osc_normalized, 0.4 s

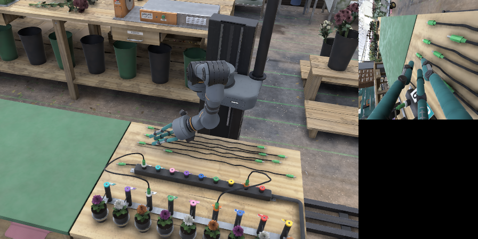R 434 -195 853, 13 -81 -57, -90 15 -41, 26. Base. Camera 1415 286 1861, -73 -27 -63, -36 93 2

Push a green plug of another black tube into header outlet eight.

[-0.015, -0.013, -0.031, -0.008, 0.004, 0.007, 0.60, 0.000, 0.000, 0.000]
